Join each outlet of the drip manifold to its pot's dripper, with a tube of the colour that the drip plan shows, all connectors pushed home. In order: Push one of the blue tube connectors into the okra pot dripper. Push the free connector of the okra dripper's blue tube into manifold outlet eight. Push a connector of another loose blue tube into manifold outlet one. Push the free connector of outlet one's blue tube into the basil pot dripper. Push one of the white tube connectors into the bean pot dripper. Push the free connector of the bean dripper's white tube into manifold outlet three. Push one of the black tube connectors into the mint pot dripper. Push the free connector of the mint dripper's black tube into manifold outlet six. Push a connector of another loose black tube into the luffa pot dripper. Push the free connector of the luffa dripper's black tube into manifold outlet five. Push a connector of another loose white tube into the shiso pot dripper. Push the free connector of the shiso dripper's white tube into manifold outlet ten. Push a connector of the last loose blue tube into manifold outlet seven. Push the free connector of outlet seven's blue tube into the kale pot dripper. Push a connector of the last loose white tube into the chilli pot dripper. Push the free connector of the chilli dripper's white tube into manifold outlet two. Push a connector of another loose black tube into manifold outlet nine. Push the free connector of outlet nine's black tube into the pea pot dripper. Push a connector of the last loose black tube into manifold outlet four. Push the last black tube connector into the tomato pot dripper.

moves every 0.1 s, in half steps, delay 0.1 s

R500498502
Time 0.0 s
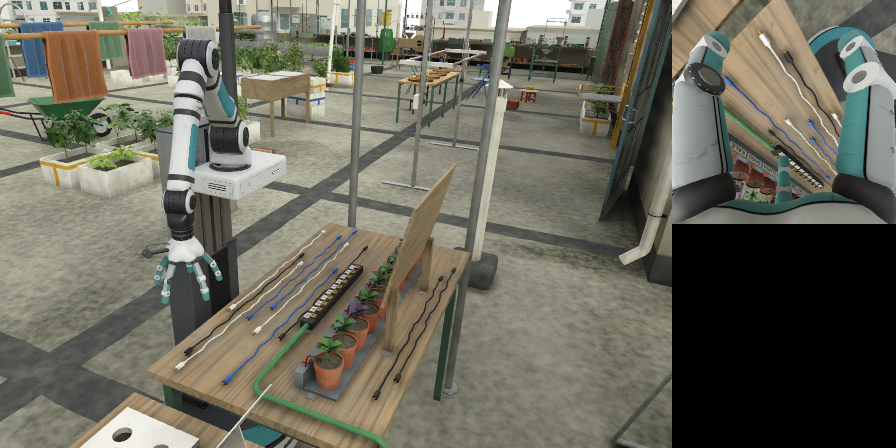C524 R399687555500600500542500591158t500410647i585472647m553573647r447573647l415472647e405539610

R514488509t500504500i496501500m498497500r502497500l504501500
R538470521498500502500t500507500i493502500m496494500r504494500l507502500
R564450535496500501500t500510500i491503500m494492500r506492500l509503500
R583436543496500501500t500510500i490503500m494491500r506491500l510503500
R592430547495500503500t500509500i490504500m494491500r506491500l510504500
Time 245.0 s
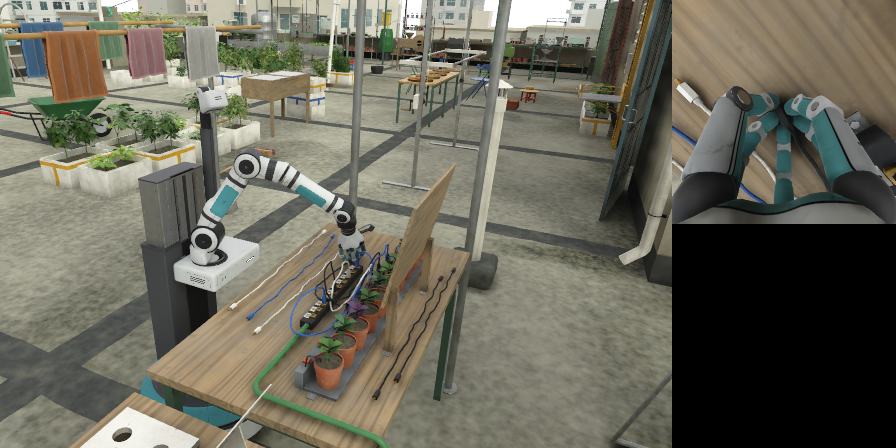C524 R525744712520593530448537423025t500477647i513496647m511515646r488516646l486496647e421640697

Rt500506497i491502495m494494496r505494497l510503495
Rt500518489i475507482m484480484r515480485l526508481
Rt500531478i461512462m475468465r524468467l540513461
Rt500536471i456514449m472463453r528463454l545514447
Rt500525480i457514449l543516448
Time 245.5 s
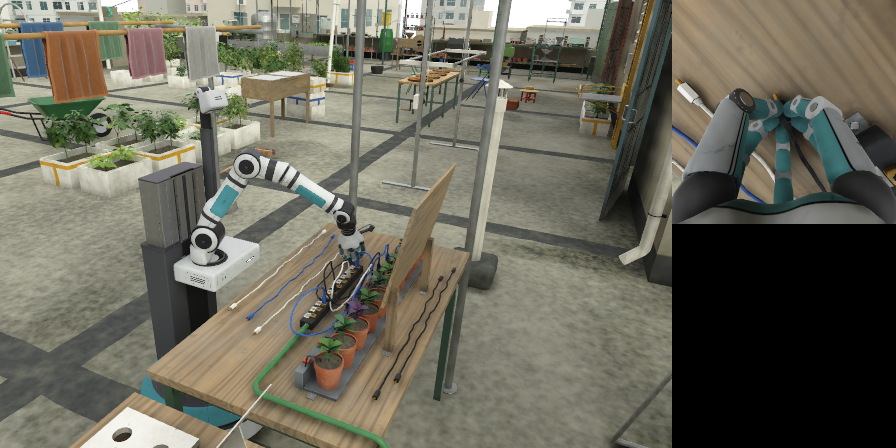C524 R526743712521593531448537423013t500487641i511496645m510510644r489512644l489495646e421640697

R496502499t500520485l543516447
R496492499t500517487i458514449m472468454r528467456
R496476499t500517488l543516447
R498452500i458514450
R498438500
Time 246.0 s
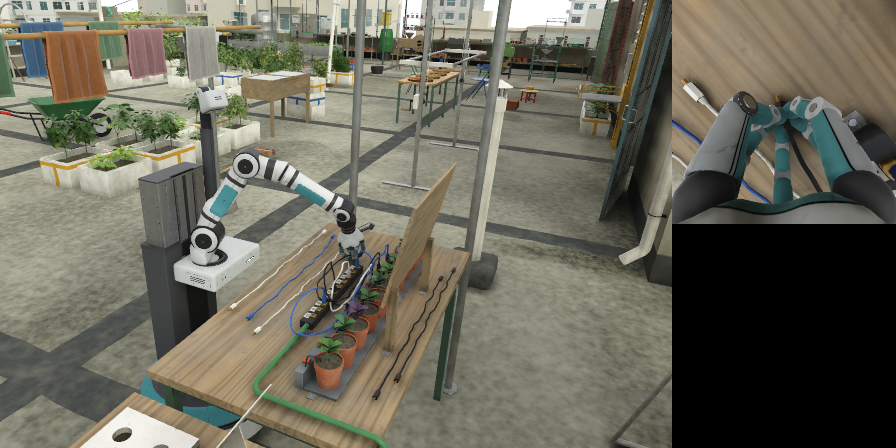C524 R526741712521593531448537423008t500493638i510497644m510509643r489510643l489496645e420639697

R496456499t500516489i458514449m471468454r529468456
hold
hold
Rt500515489i458514448m471469453r529468455l543516446
R498492498498498500500
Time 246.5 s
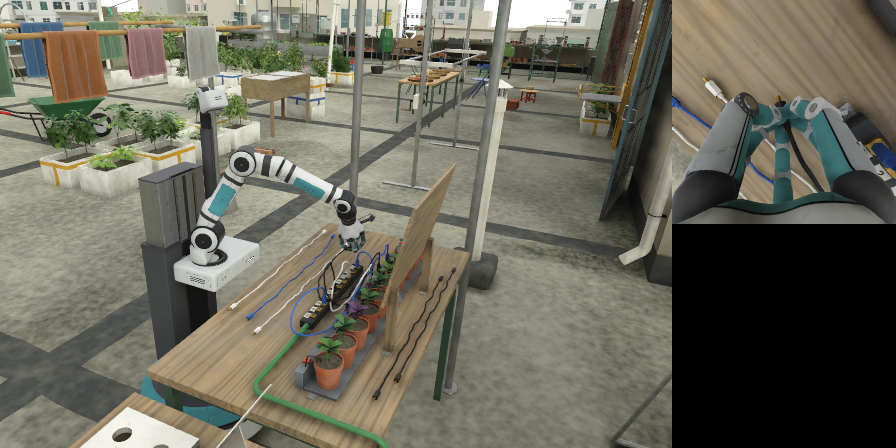C524 R525733712521593531448537423008t500493639i510497644m510509643r489511643l490496645e417638698

R495470493494492499500
R490444488490484498500t500514490m470469452
R482424478480470498500
R476416468470458495500t500513491m470469451r530468454l543517445
R470420459466452495500
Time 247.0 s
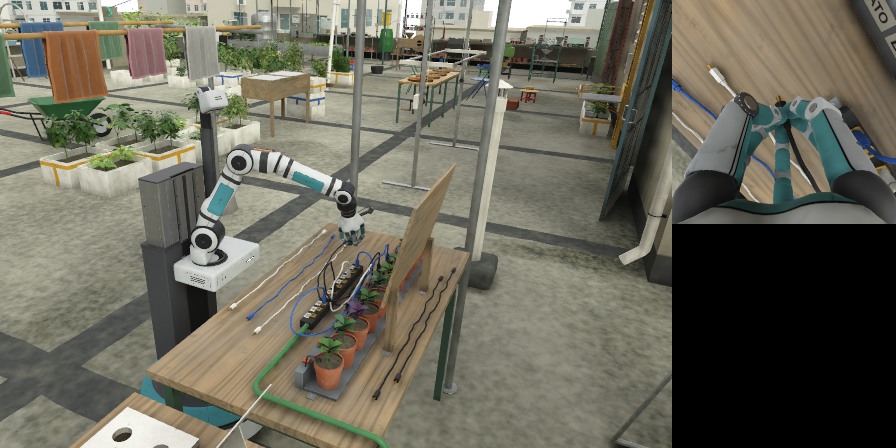C524 R524722709518595525459531414008t500493638i510497644m510509643r489511643l490496645e414636698

R465428447466452495500
R459438438466452497500t500512492m469469450r530468453
R454448432464452496500
R450460429464450494500
R447470425466450495500t500511493i458514447m469469449
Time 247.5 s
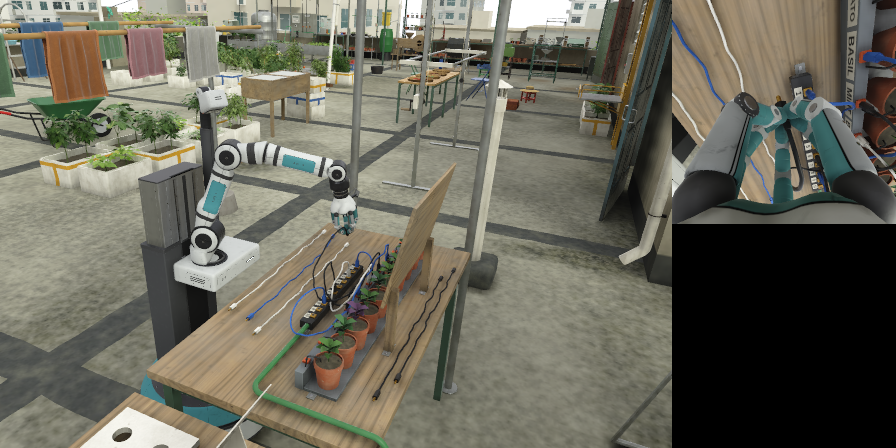C524 R514705694518598502503501400008t500493639i510497644m510509643r489511643l490497645e402632698

R448480421466452497500
R448490419464452496500
R450504421464452494500t500510494r531468452l543517444
R452514420466452495500t500521481i458513451m473467455r527466457l543514449
R456528421466452495500
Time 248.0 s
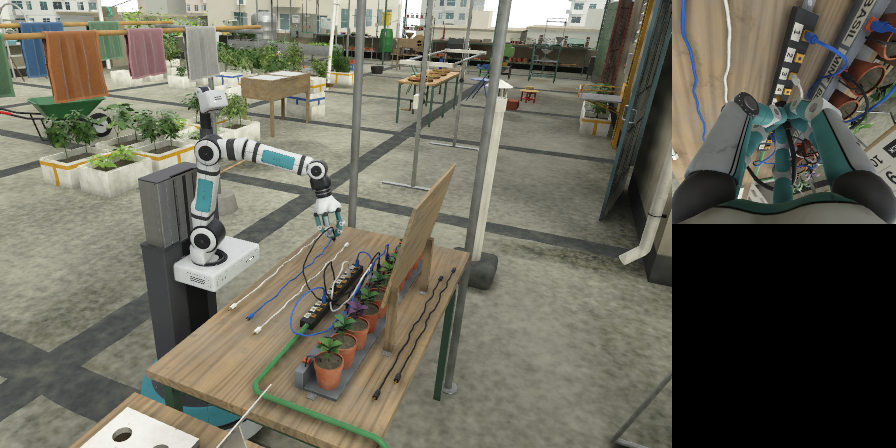C524 R501701672527594480546470416008t500493639i510497644m510509643r489511643l490497645e384628699

R463544426466452495500
R479564438468456495500
R495580450472462496500
R514578464484476498500
R533566472494492499500
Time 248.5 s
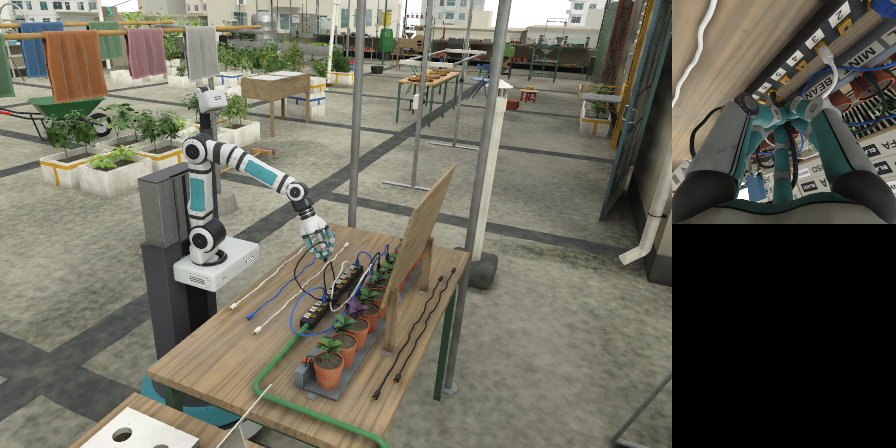C524 R495717653543584469573447457007t500493638i509497644m510509643r489510643l490496645e378628699

R545544473
R547522472
R541504474
R531496480
R515494489
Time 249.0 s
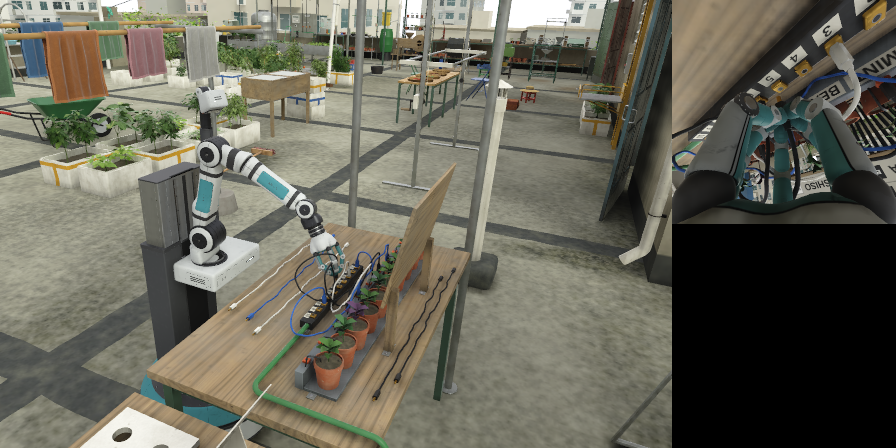C524 R506725646544584468573446458007t500493638i509497644m510508643r489510643l490496645e391629695

hold
hold
R498498500
hold
R498504498502500502500
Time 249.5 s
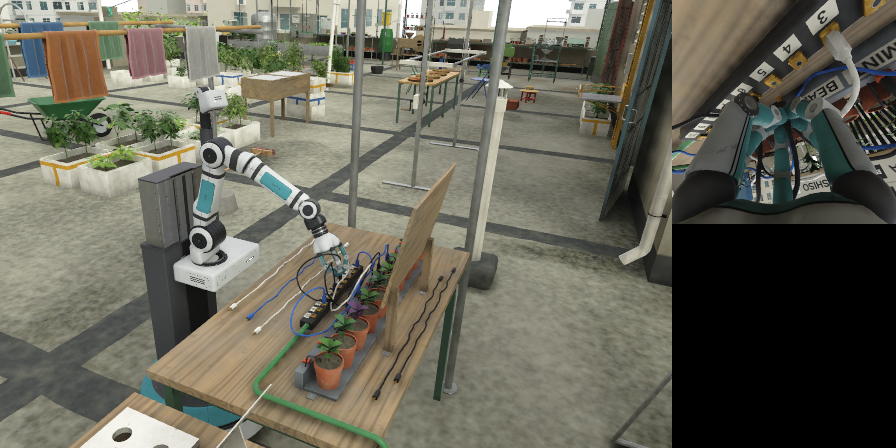C524 R508725645544584468573446458007t500493638i509497644m510508643r489510643l490496645e393630694

R500516498505498505500
R500522498505498505500
R498518500
R498514500
R498514500
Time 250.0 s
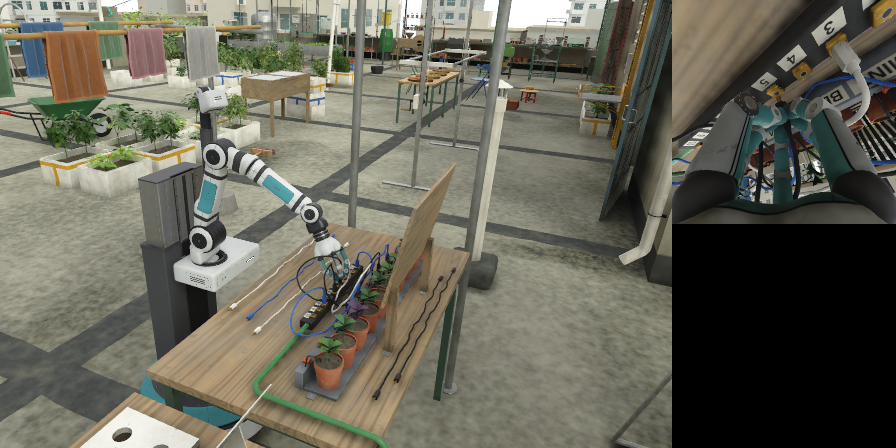C524 R509730645542586471575449457007t500493638i509497644m510509643r489510643l490496645e396630693

R498516500
R498516498
R503516497
R500514498
R500510498
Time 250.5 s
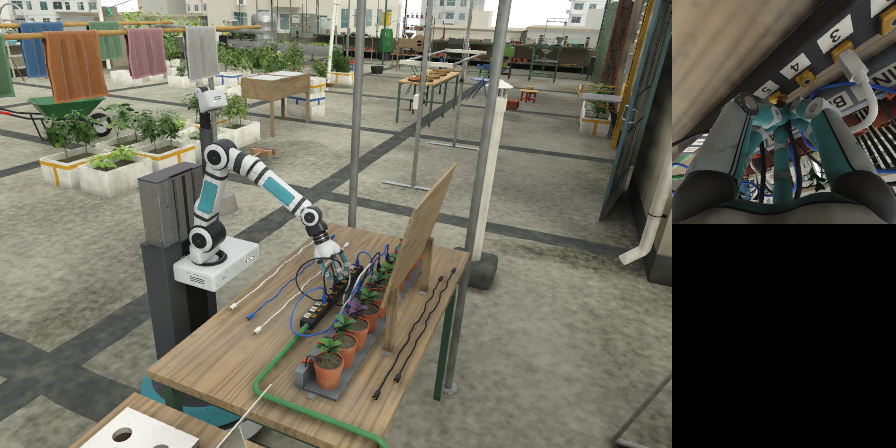C524 R508732645542586471575449457007t500494638i509498644m510509643r488510643l490497645e397631693

hold
Rt500520483
R503514497
R503520497
R503526497
R505530497
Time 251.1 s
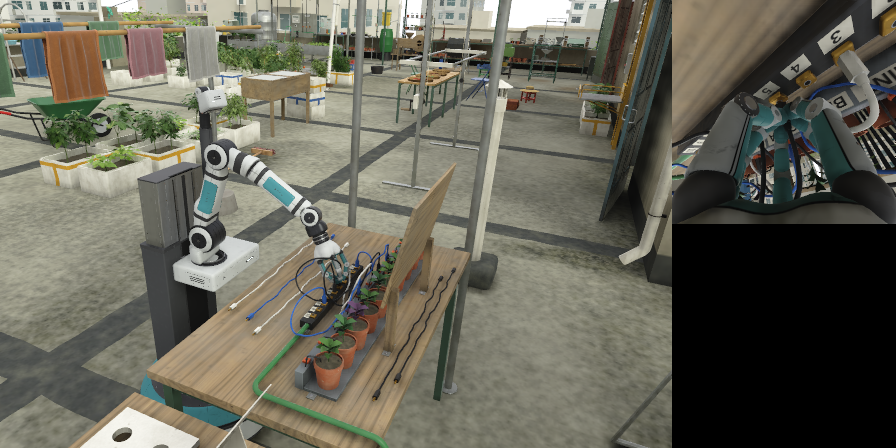C524 R508732645542586470575449458007t500494637i509498644m510509643r488510643l490497645e398631692

R505536495
R508534493
R508536493
hold
hold
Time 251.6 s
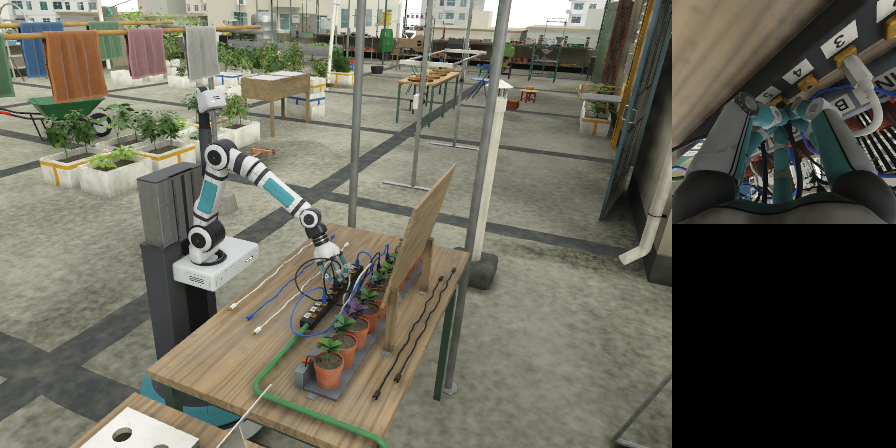C524 R508734645543585470574448458007t500494637i509498644m510509643r488510643l490498644e399631692

R505526495
R503516497t500518485i458512453m473467456r528468458l543513451
R500512498t500511492i468509469m478474471r523475472l534510467
R498508500t500494504i492501493m492494493r509494494l509502492
R498506500t500481509i513495502m504511502r497510503l488495501
R498502502t500478509i517494503m506514503r495513504l484495502
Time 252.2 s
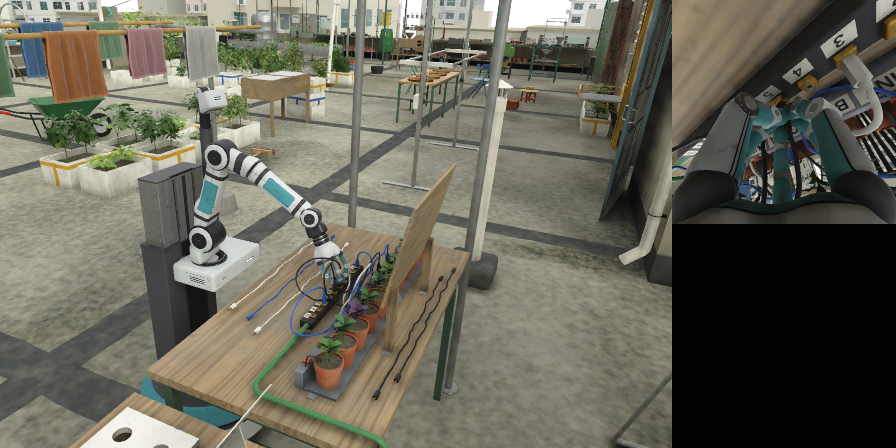C524 R508733645542586470575449458009t500492638i510497644m511510643r488510643l489496644e398631692

R493488505t500480508i519494504m507515504r495514504l482495503
R486470507t500493502i510496502m506512503r496510502l489497502
R477456513i503499501m505508502r498506501l497499501
R469446518l501500500
R464434523m502502501r500502500
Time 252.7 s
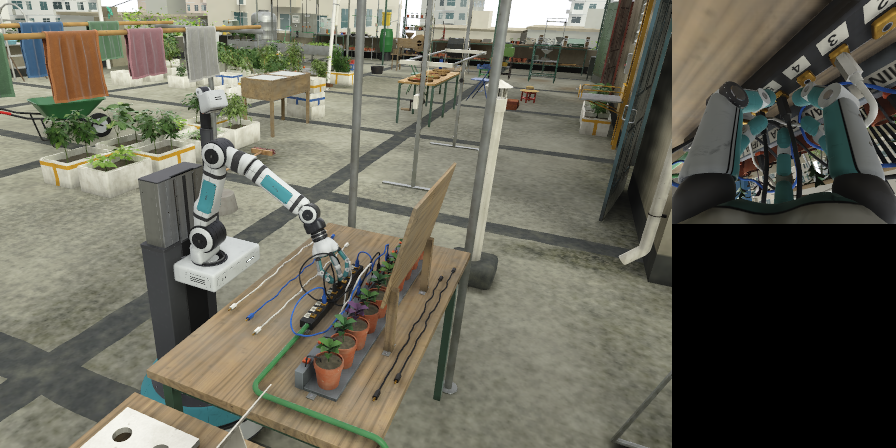C524 R506729647542586471575449457043t500472647i527491647m517526647r483524647l472491647e393630694

R459428528m500498500r501501500
R457428527m498495499r501500500l501500500
R462434522m497495499r501499500
R477460513m498496499r501498500
Rr501497500
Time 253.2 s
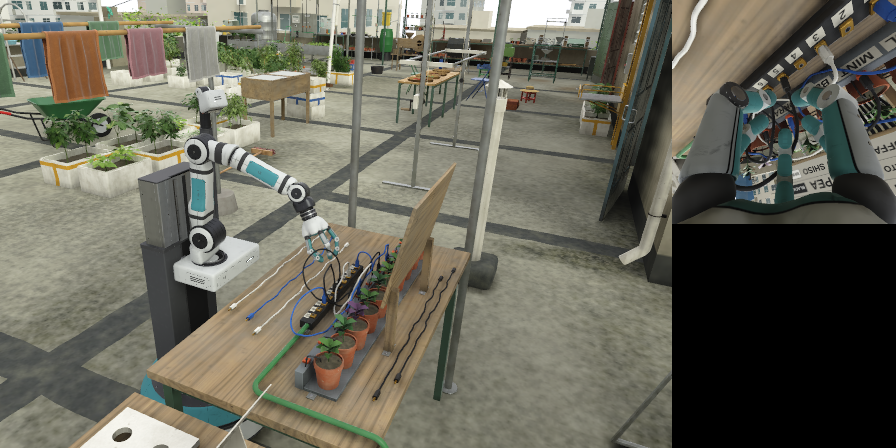C524 R495709654542586470575449458042t500472647i526491647m517524647r484525647l474492647e374628700

hold
R500500498
hold
hold
R485474503497496497500t500504500i496501500m498497500r502497500l503501500
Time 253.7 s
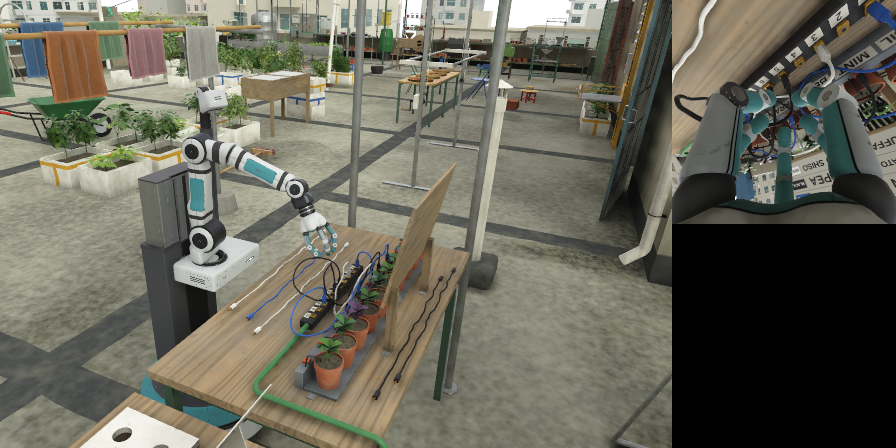C524 R495709654542586471575449457039t500472647i526491647m516522647r485522647l474492647e375628700

R477444503491488494500t500504498i493502497m496495497r504494497l506502497
R485418493480474496500t500515493i478507488m487482489r513481488l521507489
R501406476471462502500t500501500i499501500m499499500r500499500l501501500
R508404455468462507500t500506498i491503496m495493497r505492496l508503497
R502410435467468509500t500493504i510497506m506508506r494508506l491497506
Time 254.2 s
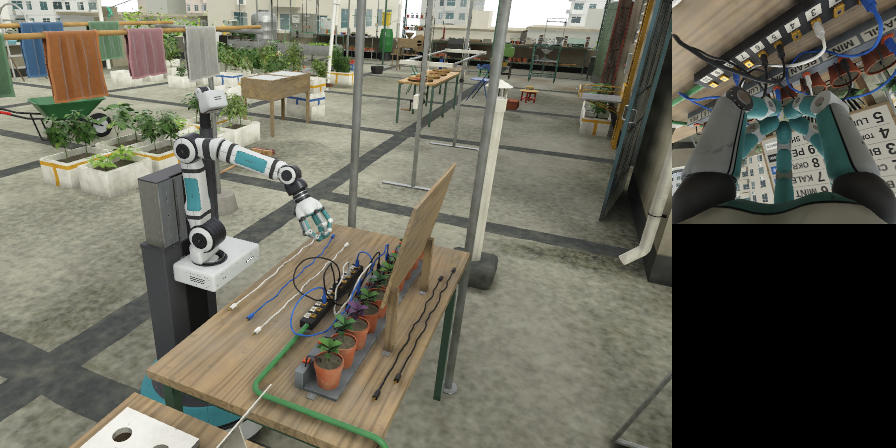C524 R493690651550580467581443484017t500481644i514495642m509513642r491512642l485495642e366629703

R485424419467474511500t500496502
R467438411468478513500r495507504
R449458407471482518500m502503501
R439476406476486523500
R428496410480488526500
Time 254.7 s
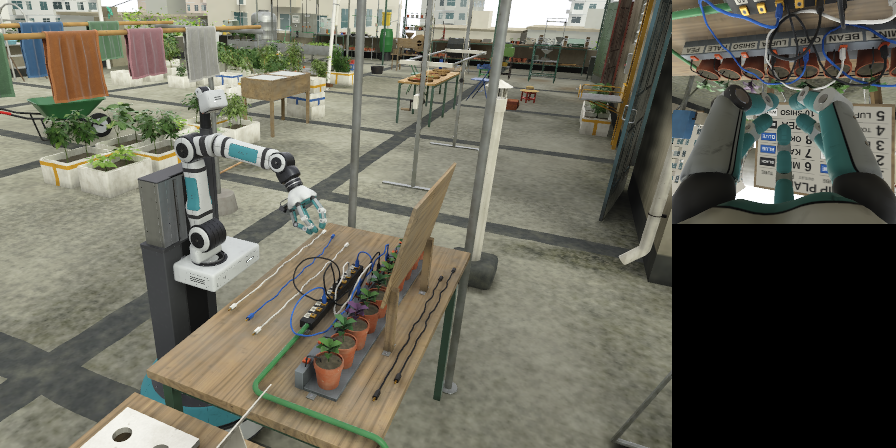C524 R486674629548576456588455517031t500476646i522493647m514519647r487519647l479493647e367629705

R420512417481488529500
R413530429486486534500
R411542439490484537500
R410554451494480538500
R412564464498476538500
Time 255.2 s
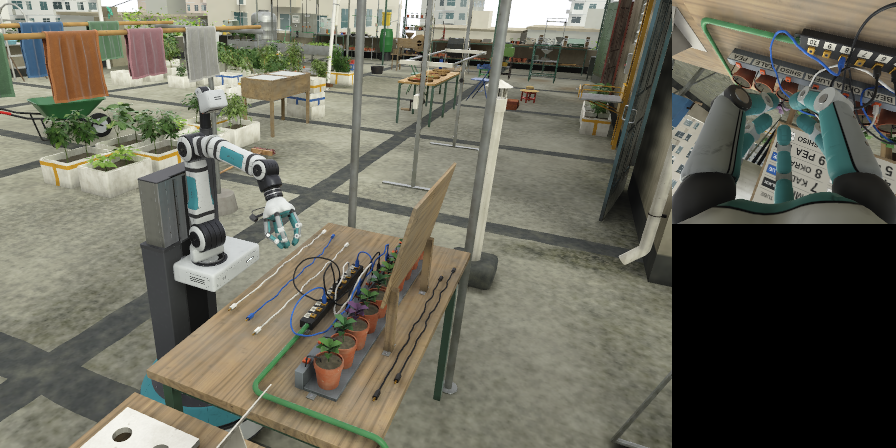C524 R461682608529583452592489537031t500476646i522493647m514519646r486519647l478493647e368629707

R423572469503472542500
R439578468507470543500
R460584460512466539500
R477588456514462538500
R489590459515460536500
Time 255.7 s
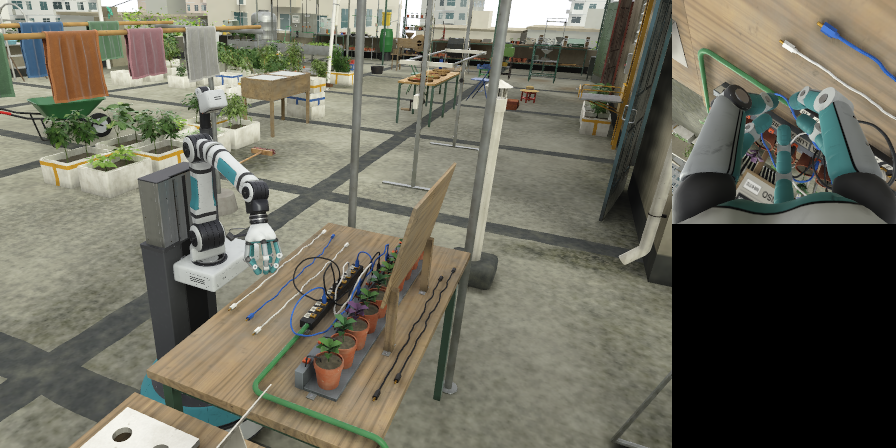C524 R446704598510593465575516564031t500476646i522493647m514519646r486519647l478493647e378628698

R493590466517458533500
R497590475520458529500
R500588480519460525500
R501580488516474518500
R501566494512488511500
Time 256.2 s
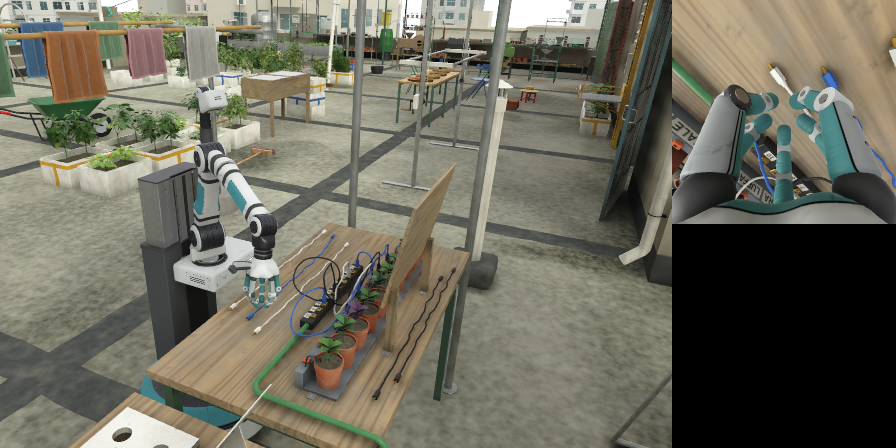C524 R445726592496598481545519588031t500476646i522493647m514519646r486519647l478493647e389631682

R500536498
R498512500502500500500
hold
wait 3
R500498502
hold
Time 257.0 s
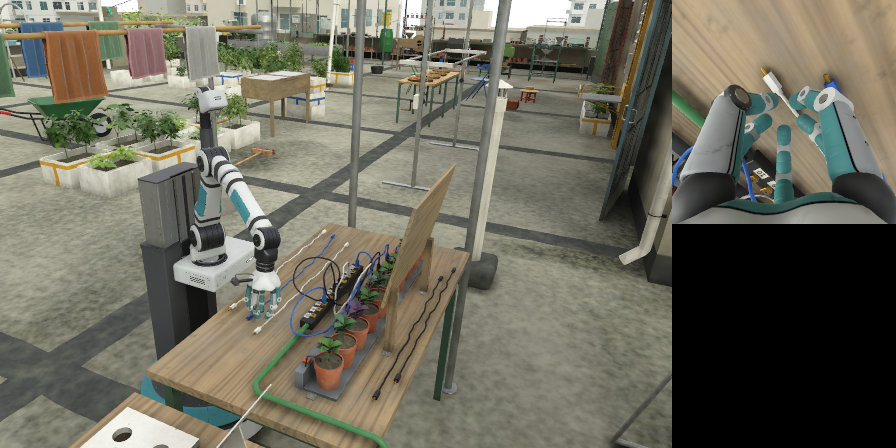C524 R445734591493599485542516589031t500476646i522493647m514519646r486519647l478493647e394633676

hold
hold
R491514484
R483528467
R481530467
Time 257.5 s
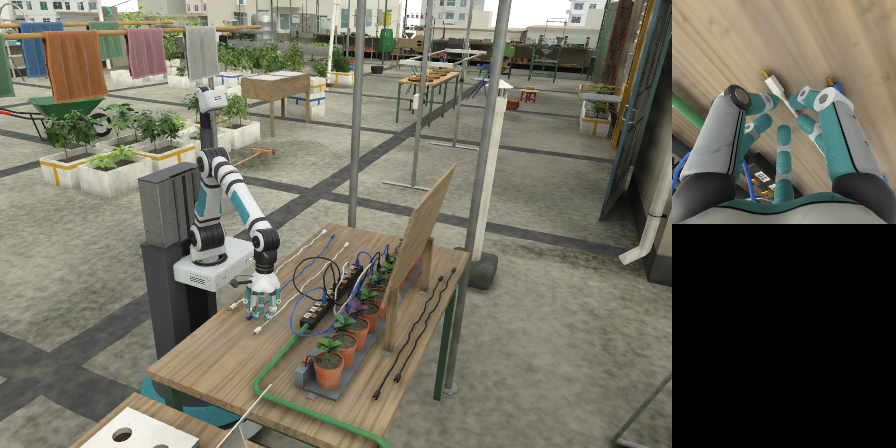C524 R445736589493599485542516589031t500476646i522493647m514519646r486519647l478493647e394633675

R485522474
R491520484
R495520493
R498522500
R498518502
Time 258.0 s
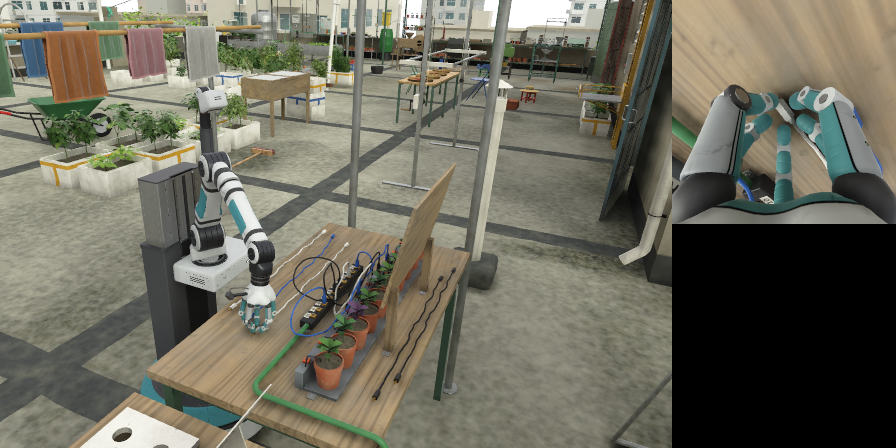C524 R442743584493599485542516589031t500476646i522493647m514519646r486519647l478493647e396636670

R498510502
hold
Rt500501500
Rm500500501
hold
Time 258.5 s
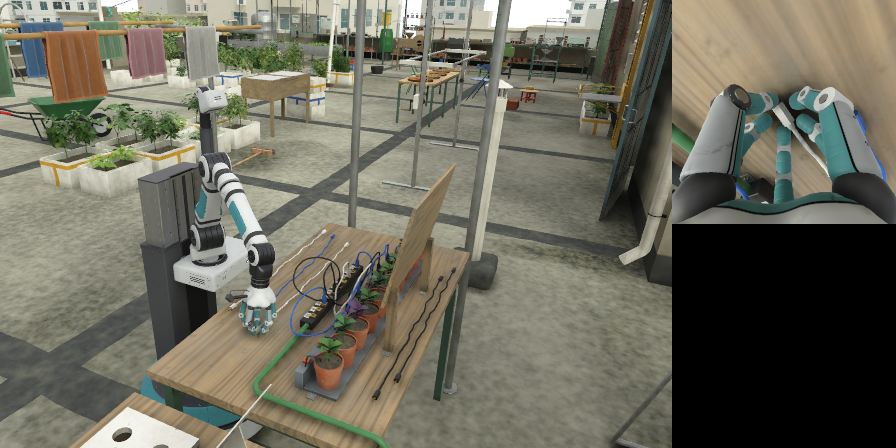C524 R442744584493599485542516589031t500476647i522493647m514519646r486518646l478493647e397636669

hold
Rm500501501
hold
R498506500i498501500m499499501r501500501l502501500
Ri495502500m497496500r503497500l505502500
hold
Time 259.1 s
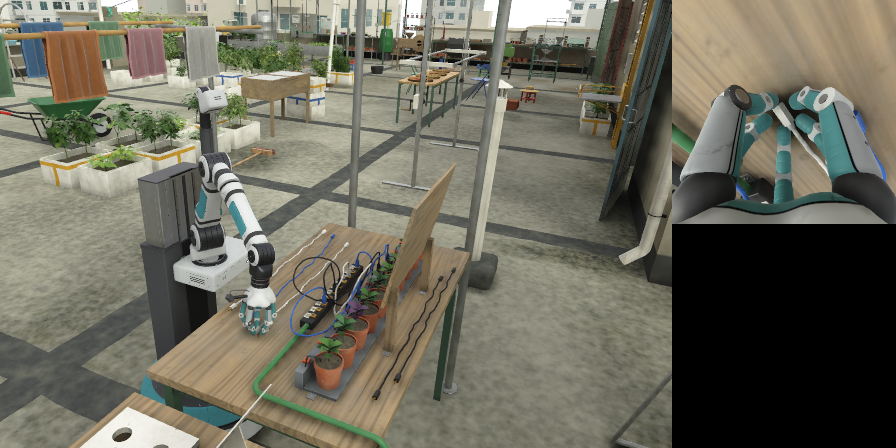C524 R442744584493599485542516589029t500476647i521494647m513517647r487518646l480494647e397636669

Ri494501500m497496500r503496500l506502500
Ri494501500m500501500r500501500l506502500
Rt500501500i494502500l506502500
Ri494502500l506502500
Ri498501499m499500500r500500501l502500499
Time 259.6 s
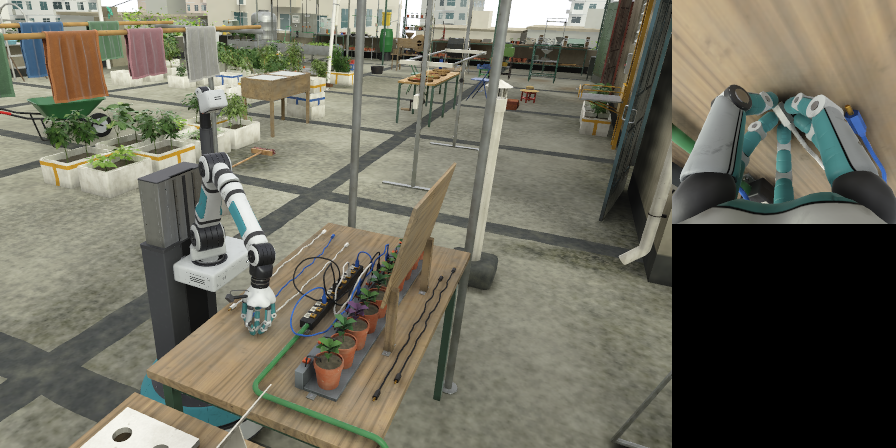C524 R442744584493599485542516589027t500476647i514496648m512516646r488517646l486496648e397636669

Rt500503499i495501497m497497499r502496499l505501497
R498506502
R498506502498500502500t500503498
R497502503490500506500
R499498504481500510500
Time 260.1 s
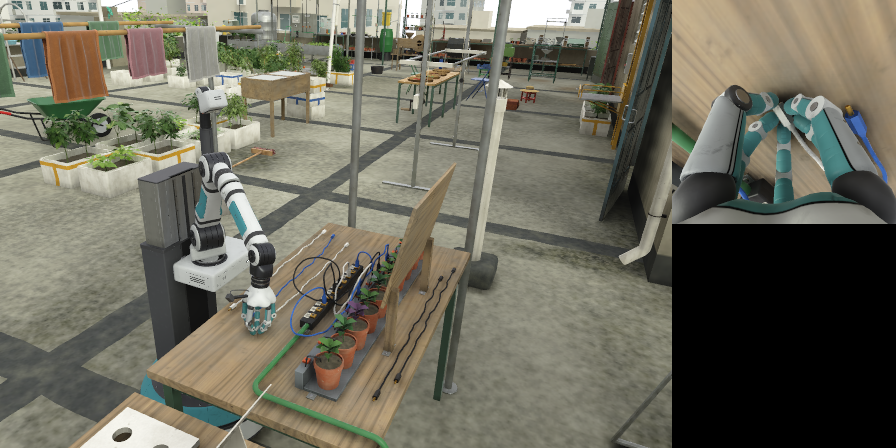C524 R442744584491598482541520589025t500477646i513496647m511515646r488516646l486496647e397636670

R501498506475500511500r502498499
R501498506475500511500
R499498504484500507500t500502500r503499499
Rl505502497
hold
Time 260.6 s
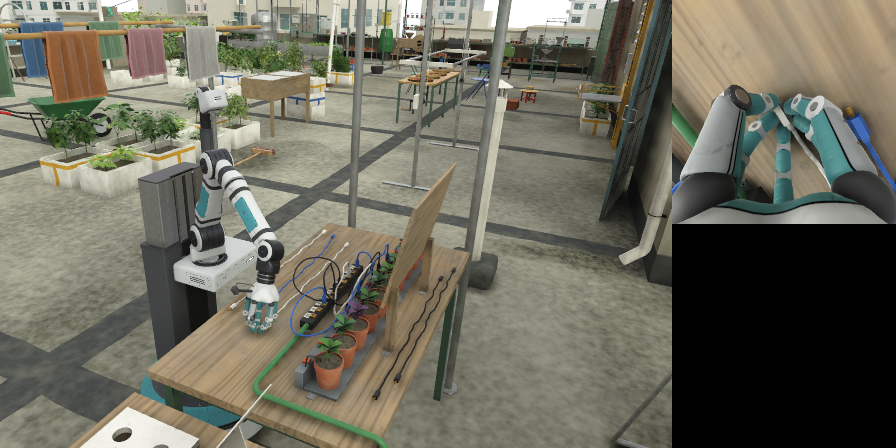C524 R442744585485593467539537584025t500477647i513495647m511515646r488516646l486496647e397634674

hold
Rt500505498i492503495m494493496r506494496l510504495
Rt500518490i475508482m484479483r516480484l526509481
Rt500530479i461513462m475467465r525467465l540513461
Rt500534472i456515449m472463452r527463453l545514447
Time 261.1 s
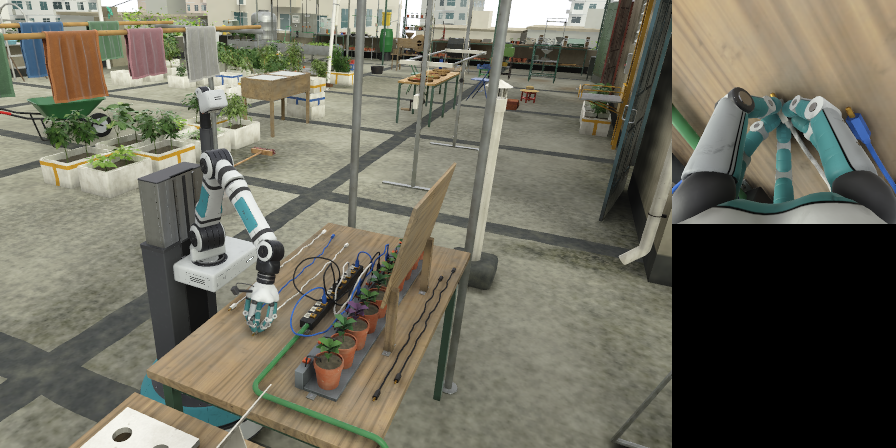C524 R442743584485593467539537584011t500488641i510495645m510510644r491511644l490496646e397634674

Rt500526478m473466454r526466455
R500500502t500521483i458515451m473467457r525467458l543515450
R500490502502500500500t500518485i459515454m474469460r524469461l542515453
R498476502t500519485i458515453m474469459r525469461l542515452
R498454500t500519484i458515452r525470460l542515451
